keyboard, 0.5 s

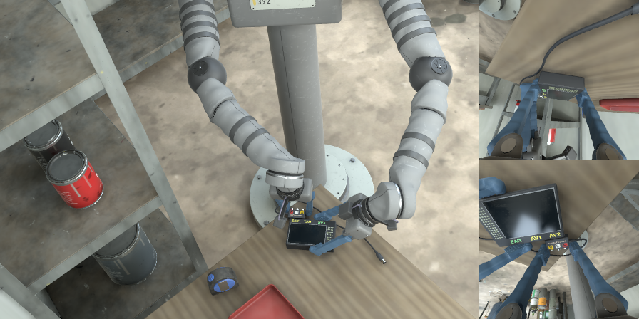R -52 1231 794, 4 97 23, -98 0 19, 44. L -2 1226 709, -69 71 14, -20 0 -98, 77. Camera 1248, -13 78 62, 99 17 0

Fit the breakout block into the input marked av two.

R> s3 x10 L> a1 e1 x14
